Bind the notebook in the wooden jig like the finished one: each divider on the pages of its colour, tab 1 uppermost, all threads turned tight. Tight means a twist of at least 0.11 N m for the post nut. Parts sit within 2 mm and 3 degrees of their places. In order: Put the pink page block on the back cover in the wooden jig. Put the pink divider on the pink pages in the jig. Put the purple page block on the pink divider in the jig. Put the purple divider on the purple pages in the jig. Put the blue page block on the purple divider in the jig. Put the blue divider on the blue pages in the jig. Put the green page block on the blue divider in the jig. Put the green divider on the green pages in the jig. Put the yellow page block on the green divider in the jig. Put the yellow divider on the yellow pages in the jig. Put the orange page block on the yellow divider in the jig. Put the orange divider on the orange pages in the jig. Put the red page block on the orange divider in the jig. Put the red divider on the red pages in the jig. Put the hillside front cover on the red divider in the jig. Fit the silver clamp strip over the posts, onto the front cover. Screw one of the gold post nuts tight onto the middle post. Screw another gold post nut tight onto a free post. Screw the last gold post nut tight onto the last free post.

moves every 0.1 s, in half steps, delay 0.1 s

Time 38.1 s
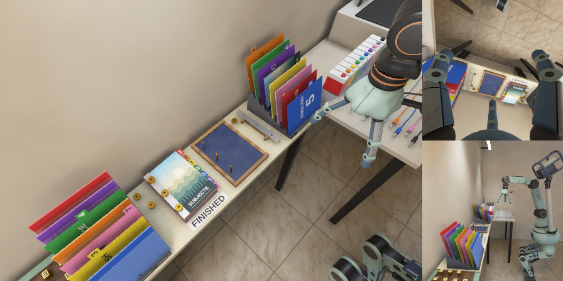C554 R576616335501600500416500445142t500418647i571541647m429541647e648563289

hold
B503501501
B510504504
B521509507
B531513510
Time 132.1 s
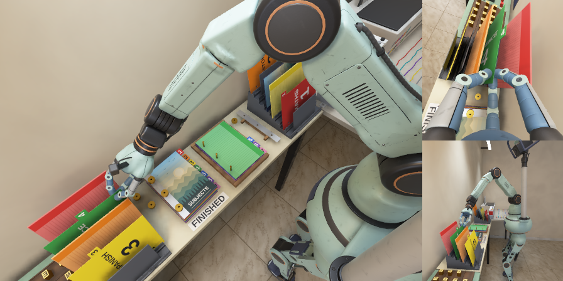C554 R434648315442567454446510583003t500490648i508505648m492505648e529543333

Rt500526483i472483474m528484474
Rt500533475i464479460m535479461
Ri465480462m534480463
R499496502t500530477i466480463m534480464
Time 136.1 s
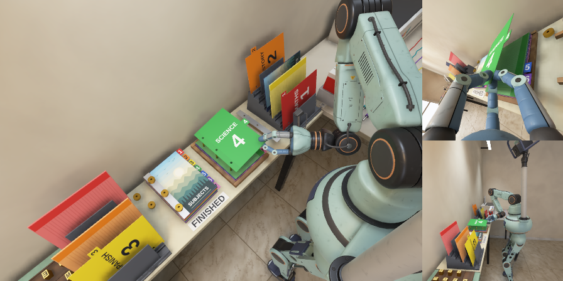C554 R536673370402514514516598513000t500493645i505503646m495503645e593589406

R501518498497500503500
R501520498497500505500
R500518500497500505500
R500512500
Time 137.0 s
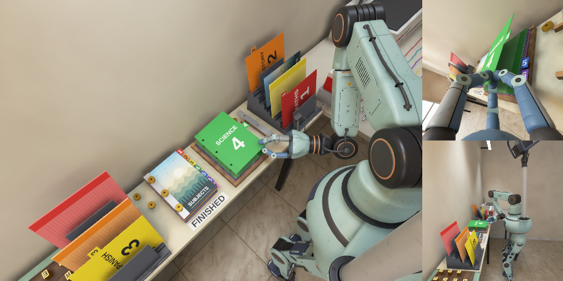C554 R536677370402511513512599510000t500493645i505503646m495503645e593597407

R500512500
R500516500
R500518500
R500518500
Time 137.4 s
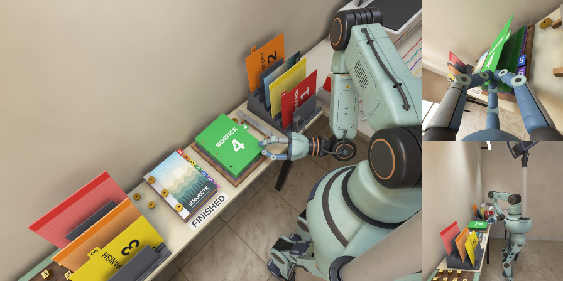C554 R536680369402511513512599510000t500493645i505503646m495503645e593600407

R500514500
R500508500
hold
hold
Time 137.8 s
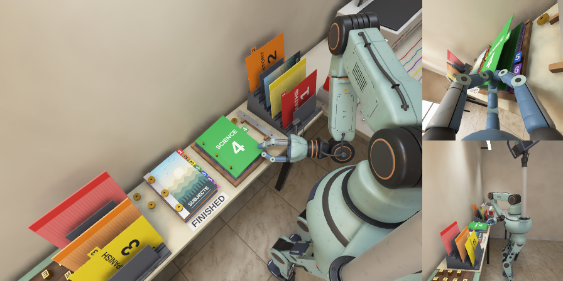C554 R536684369402511513512599511000t500493645i505503646m495503645e593603407

hold
Rt500516490i480488485m520488485
Rt500501500i499500500m501500500
Rt500498500i502501500m498501500
Rt500497499i503502499m497502499
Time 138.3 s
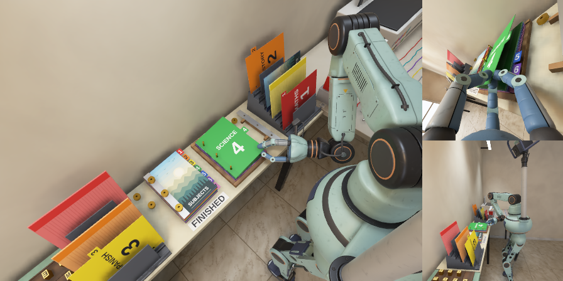C554 R536684369402511513512599510000t500491646i505504646m494504646e593603407

Rt500493499i507504499m493504499
Rt500491500i507504500m493503500
Rt500495501i506503501m494503501
hold
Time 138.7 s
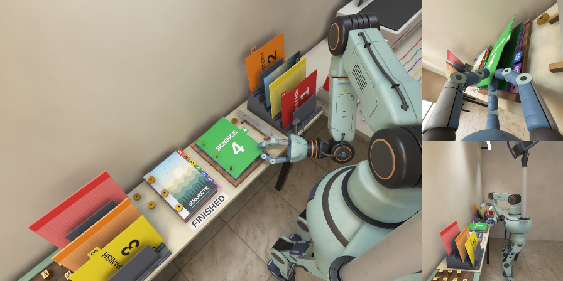C554 R536684369402511513512599510013t500484646i511507646m489507645e593603407

Rm498501501
hold
R518496501502498501500i501500500
R554490500504496499500
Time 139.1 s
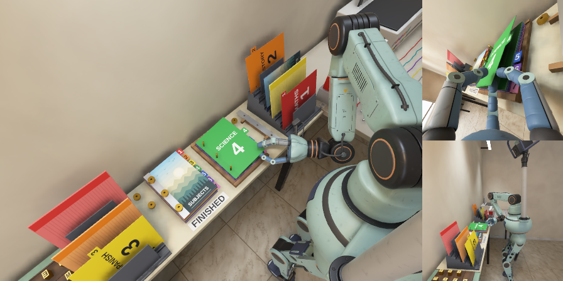C554 R536684369402511513512599510018t500482647i514509646m485509646e593603407

R575478507511492497500
R577464520518484494500
R568454532524476494500
R556446546531472492500
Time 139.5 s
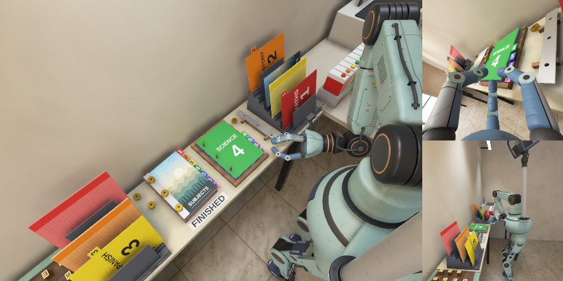C554 R549679371401512508513597519019t500482647i515509646m485509646e615593404

R545440555536468491500
R538438560537466491500
R531440562537466491500
R529442563537468491500
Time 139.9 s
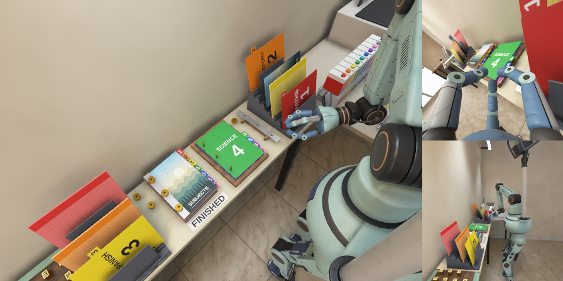C554 R560667382402518489512588546019t500482647i515509646m485509646e618568396

R526444567537468493500
R523446568537468493500
R520450572537468493500
R521452576537468493500
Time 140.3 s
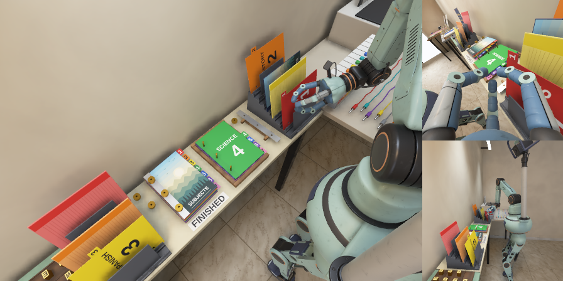C554 R566655396409530473502571571019t500482647i515509646m485509646e612553388

R519456577535466495500
R518458579535466493500
R516462581535468493500
R515466583535466493500
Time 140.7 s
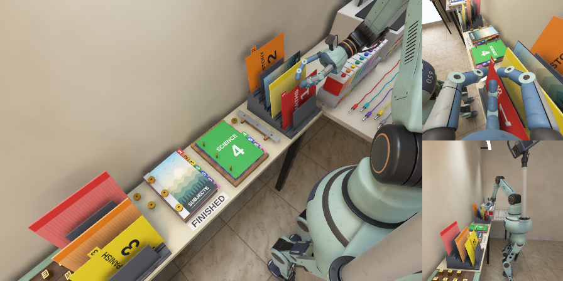C554 R570646410418542461487552584019t500482647i515509646m485509646e607549386

R515474585535466495500
R514480587535466495500
R516492581533468494500
R514508572531470494500
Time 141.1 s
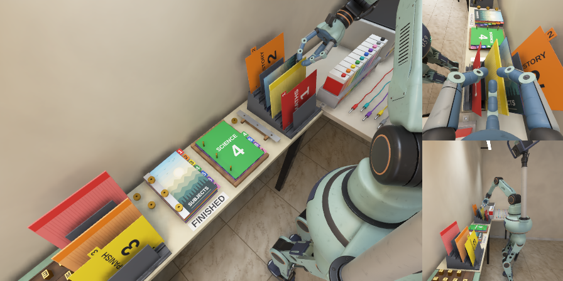C554 R574640429431557455466530589019t500482647i515509646m485509646e603553389

R513526559526476496500
R512540540521482497500
R511544521513488497500
R507538506506494500500
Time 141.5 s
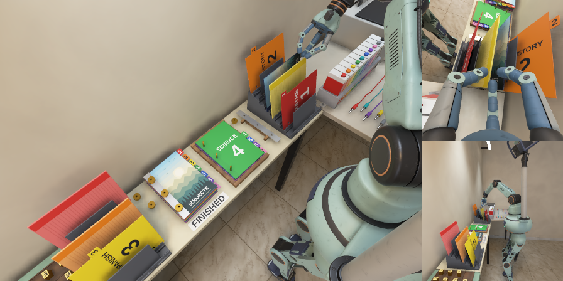C554 R578645444444570455447511584019t500482647i515509646m485509646e602562395

R504530499
R503518497
R501508496
hold
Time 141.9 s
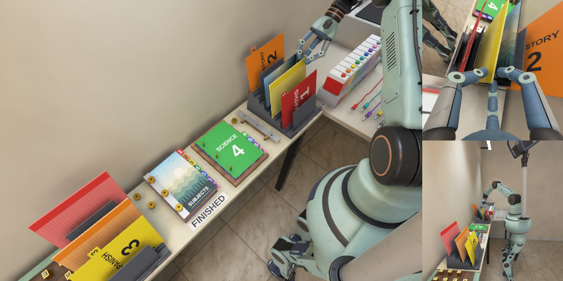C554 R579651445445571455444509583019t500482647i515509646m485509646e603565397

R500500500
hold
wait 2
Rt500505500i496498500m504497500
hold
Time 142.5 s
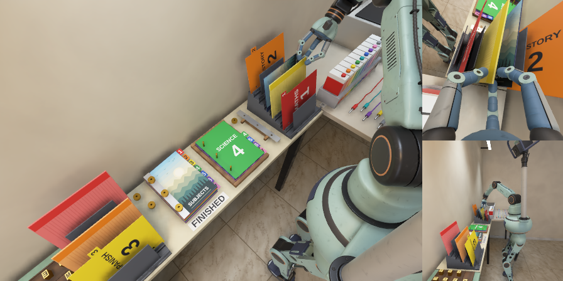C554 R579651444445571456445509583019t500482647i515509646m485509647e603565397

Rt500505500i496498500m504497500
Rt500505500i496498500m505497500
Rt500505500i496498500
Rt500500499i496497500m505497500
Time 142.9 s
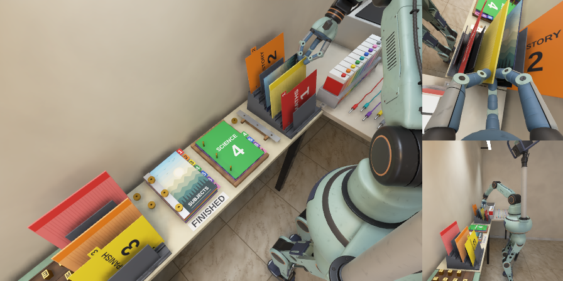C554 R579651444445571456445509583008t500489647i510507647m490506647e603565397

Rt500499499i495496499m506496499
Ri495496499
Rt500506497i493495496m508495495
Rt500519489i479488483m522487482
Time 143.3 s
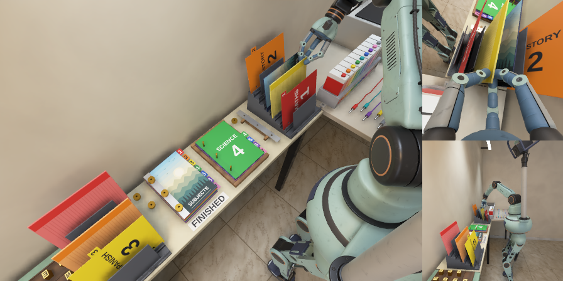C554 R579651444445571456445509583004t500487647i507504647m493504648e603565397

Rt500529481i468481468m533481467
Rt500531478i465480463m536479462
R499496502i466480464
R496488501m535479463
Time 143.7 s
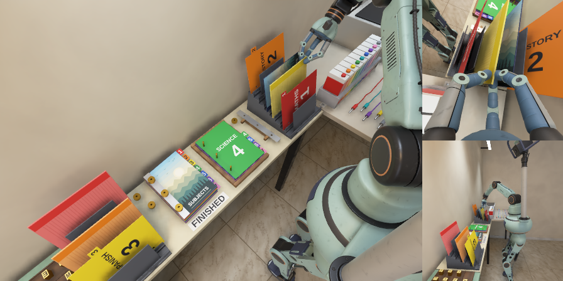C554 R579651444446571455444509583000t500490645i505504645m495504646e603565397

R490474499
R482460497499500502500
R471452490495502505500
R456448478489504510500
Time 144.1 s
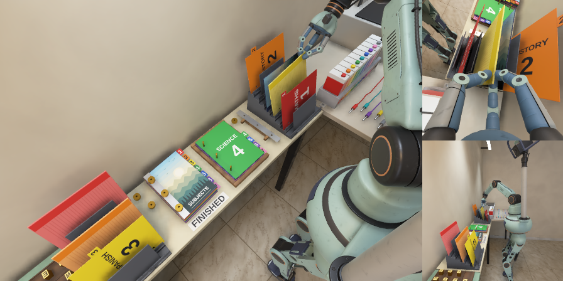C554 R577646444445571455444509583000t500491645i505504645m496504646e601562395

R440452459484508514500
R428466444481512518500
R421478430475516518500
R423488424471520517500
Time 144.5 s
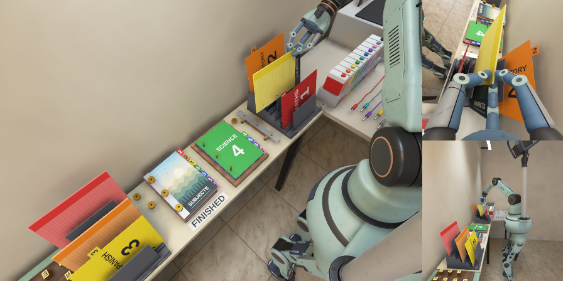C554 R562636434435559451449514585000t500491645i505504645m496504646e597555391

R428496421467524516500
R439500418465528514500
R453504419464530509500
R463506420461530506500
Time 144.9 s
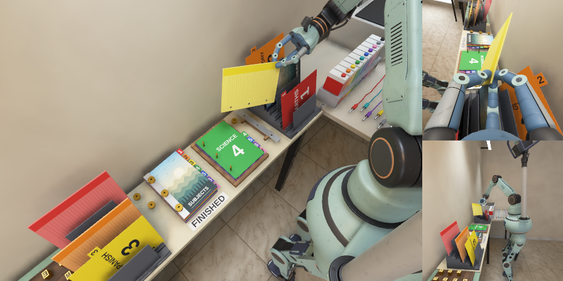C554 R547634416421540453463531588000t500490645i505503645m496503646e593548386

R470512424462530504500
R478516428462530502500
R482520433462528502500
R486526436460528502500
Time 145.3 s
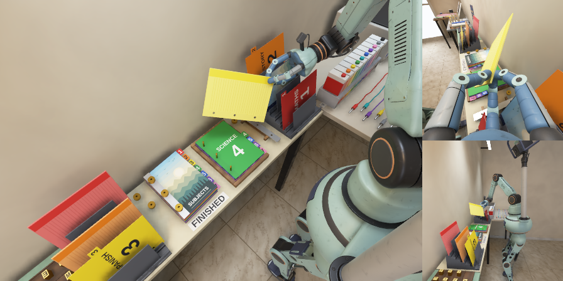C554 R541636400411526463482555582000t500490645i505503645m496503646e593544382

R489534441460528502500
R492540444460528504500
R493546448462528504500
R492550450462526502500
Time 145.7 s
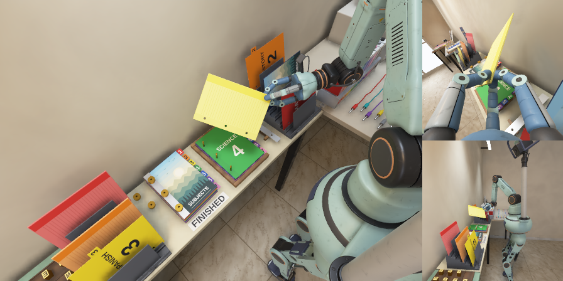C554 R538644388404515478497577564000t500490645i505503645m496503646e594547386

R494552453462526502500
R493556455462528504500
R495560457462526504500
R495566457462526504500
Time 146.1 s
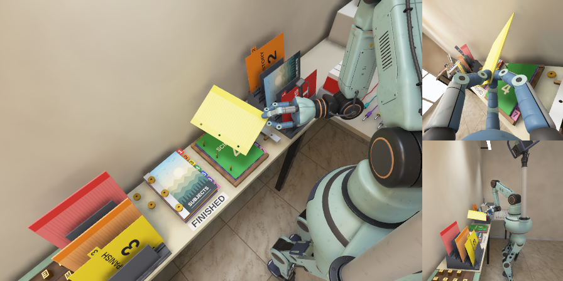C554 R537654380401509493505591542000t500490645i505503645m496503646e595562396

R496566462466524503500
R497564466470520504500
R496552476479514503500
R498540485485510502500
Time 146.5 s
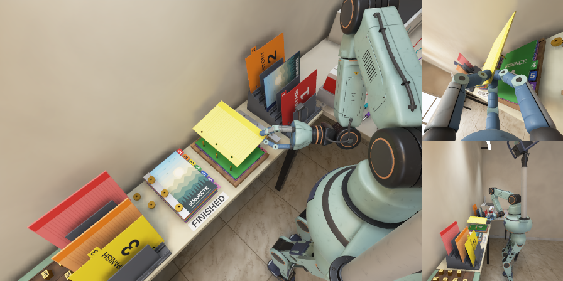C554 R536669371401506510507599513000t500490645i505503645m496503646e595586405

R500524492492506500500
hold
hold
R498500499
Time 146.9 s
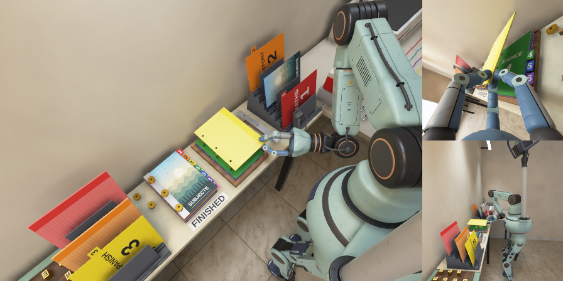C554 R536674370401507513508599508000t500490645i505503645m496503646e594595407

hold
R500500500499500502500
hold
hold
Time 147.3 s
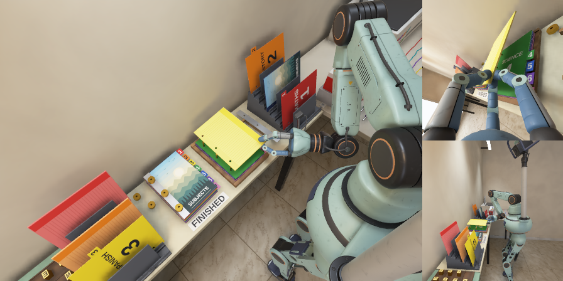C554 R535674370401507513508599508000t500490645i505503645m496503646e594595407

R500504500502498499500
R500510500
R500514500502498499500
R500512500502496499500
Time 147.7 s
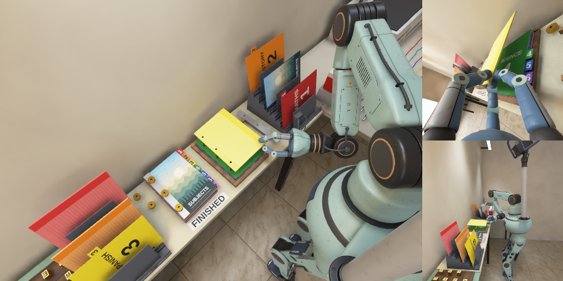C554 R536675370401507512509599509000t500490645i505503645m496503646e594596407

R499508502502498499500
hold
hold
hold
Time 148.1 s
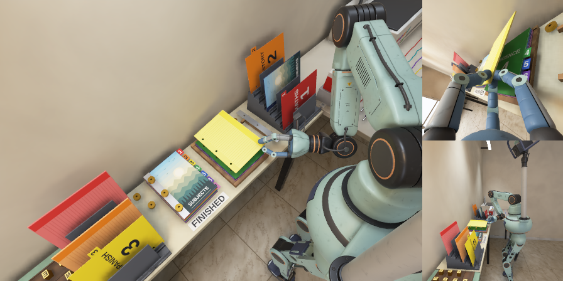C554 R535677370401508511509599510000t500490645i505503645m496503646e594596407

R501504498
R501508498
R501512498
R500514500
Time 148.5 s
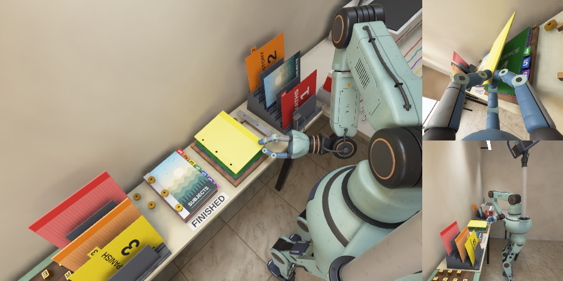C554 R536678369401508511510599510000t500490645i505503645m496503646e594597407

R500516500
R500518500
R500518500
R500514500
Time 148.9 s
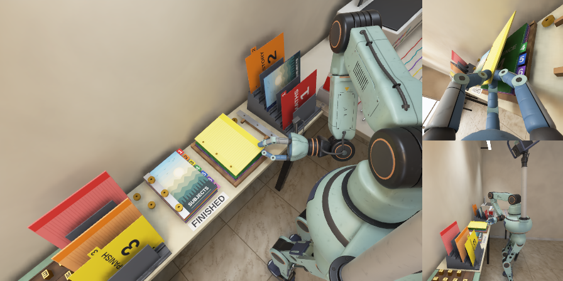C554 R536682369401508511509599510000t500490645i505503645m496503646e594601407

R500508500
hold
hold
hold
Rt500516491i480489485m520488484
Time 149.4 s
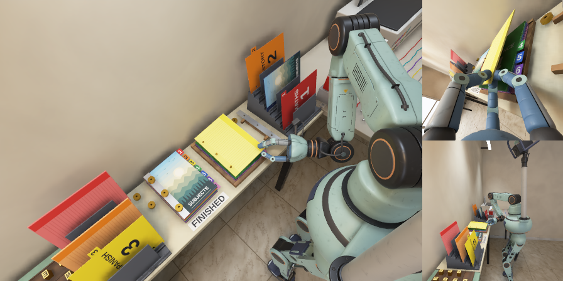C554 R536683369401508511509599510000t500490645i505503645m496503646e594604407

Rt500499500i499500500m501500500
Rt500498500i502501500m498501500
Rt500497500i503502500m497502500
Rt500491500i510505500m489506500
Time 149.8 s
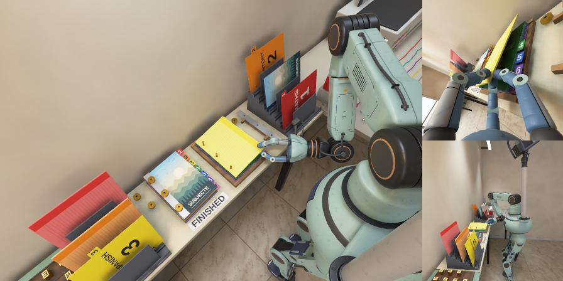C554 R535683369401508511509599510004t500487646i507505646m494504646e593603407

Rt500484499i513507500m486508500
Rt500490500i512506500m487507500
Rt500497501i507504501
Rt500501501
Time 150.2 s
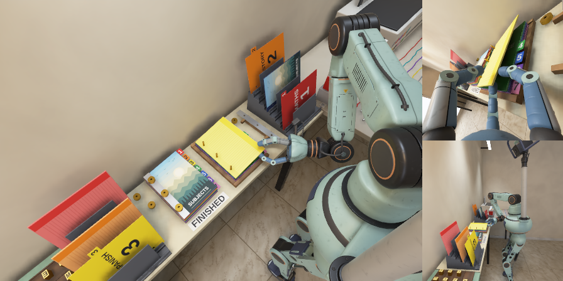C554 R536683369401508511509599510032t500474646i520511646m481512646e594604407

Rm497500501
R500500500500498500500
R501500498i501500500
R501500496500496500500
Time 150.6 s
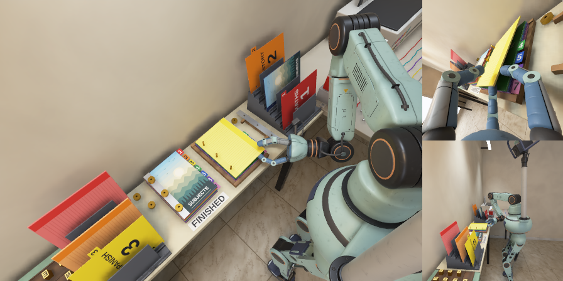C554 R536683369401508510509599510035t500475647i521512647m477513647e594603407

R503498495499492498500m500499500
R503498495499492498500
R503498495500492500500m501499500
R503498495500492500500
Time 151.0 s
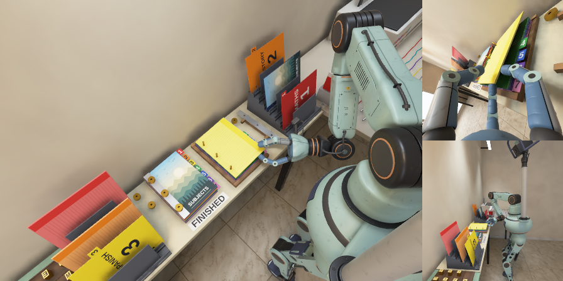C554 R536683368401509506510599510036t500475647i523513647m477513647e595601407

R503498495499492498500i498500500
R504500493499492498500
R504500493500492500500
R503498495500492500500i498499499
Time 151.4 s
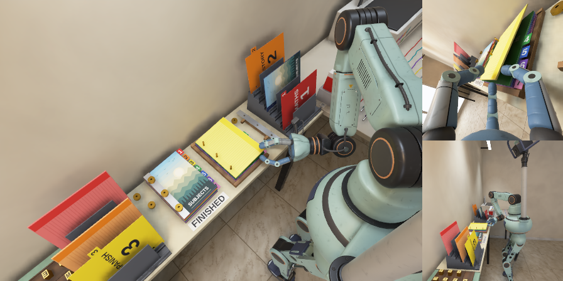C554 R537683367401510500510599510035t500475647i522514647m478512647e596599407

R501498496500492500500
R501498496500492500500i499498499
R498500499
R498500501
